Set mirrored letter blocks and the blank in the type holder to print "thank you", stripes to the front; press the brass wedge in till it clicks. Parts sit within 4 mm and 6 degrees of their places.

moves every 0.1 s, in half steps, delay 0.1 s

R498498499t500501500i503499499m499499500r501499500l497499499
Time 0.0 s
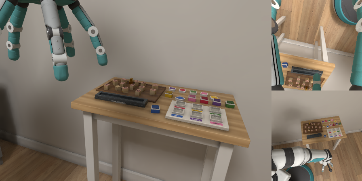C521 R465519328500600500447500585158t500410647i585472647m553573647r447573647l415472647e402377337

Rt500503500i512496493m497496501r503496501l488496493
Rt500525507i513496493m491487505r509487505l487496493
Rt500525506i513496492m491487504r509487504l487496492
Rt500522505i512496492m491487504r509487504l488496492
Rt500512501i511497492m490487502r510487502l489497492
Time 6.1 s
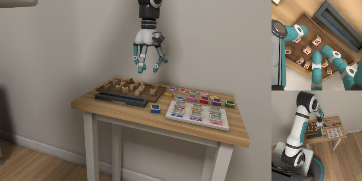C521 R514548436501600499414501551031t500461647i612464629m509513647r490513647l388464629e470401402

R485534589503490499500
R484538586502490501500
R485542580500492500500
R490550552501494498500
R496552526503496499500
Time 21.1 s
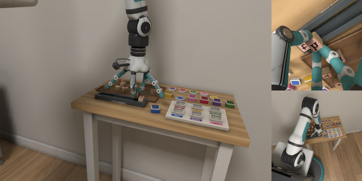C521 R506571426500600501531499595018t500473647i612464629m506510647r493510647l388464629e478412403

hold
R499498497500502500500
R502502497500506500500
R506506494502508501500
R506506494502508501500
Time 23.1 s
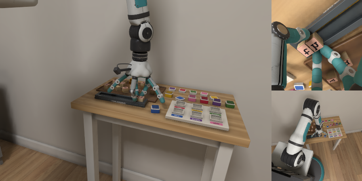C521 R508574425500600502536498593028t500465645i612464629m509513647r491513647l388464629e480416403

Rt500496501
Rt500499501
hold
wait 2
R500472500500492500500
R501446503500480500500
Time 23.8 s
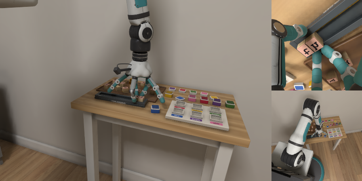C521 R508572425500600502534498594032t500461647i612464629m510513647r491513647l388464629e479414403

R506444513500464500500
R514462524500450500500
R519478535500442500500
R518488536498442499500
R516496535498442499500
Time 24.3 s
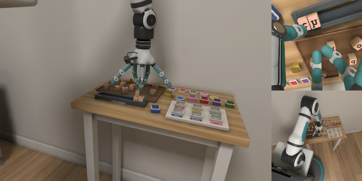C521 R512563434500600501484499599032t500461647i612464629m510513647r491513647l388464629e476409403

R517498534500442500500
R518498532500442500500
R517498531500442500500
R516498532500442500500
R514498531500444500500
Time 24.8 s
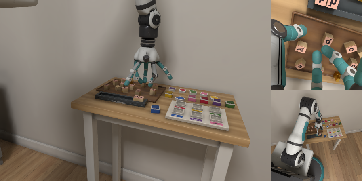C521 R516563442499600500439499579032t500461647i612464629m510513647r491513647l388464629e476414407

R515498530501444498500
R517498531501442498500
R515498530501442498500
R517498531501444498500
R517498531500444500500
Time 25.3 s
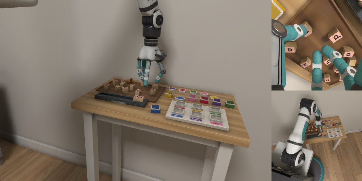C521 R520563451500600500407500536032t500461647i612464629m510513647r491513647l388464629e475418410

R516498532500444500500
R517498534501444498500
R519500535501442498500
R518502536501442498500
R518506536501446498500
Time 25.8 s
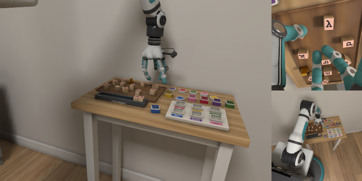C521 R526564462501600500402501478032t500461647i612464629m510513647r491513647l388464629e476425413

R512516526500454500500
R508524514502464501500
R504516505503480499500
R503504499
hold
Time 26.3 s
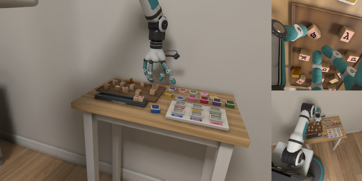C521 R528568465501600501410501457032t500461647i612464629m510513647r491513647l388464629e476432415

hold
hold
R499510497
R497522498
R497528498
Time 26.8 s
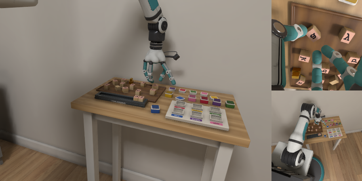C521 R527571465501600501409501458032t500461647i612464629m510513647r491513647l388464629e476434415

R500526500500500500500
R499522497
R499516497
R499508497
hold
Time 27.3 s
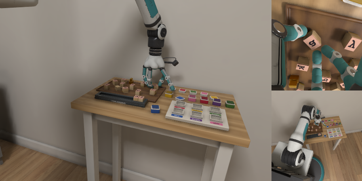C521 R527576465501600500409501458032t500461647i612464629m510513647r491513647l388464629e477439416

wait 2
Rt500506501m497497500r503496499
hold
Rt500507501m497496499r503495499
Rt500508499m496495497r503495498
Rm496494497r504494497
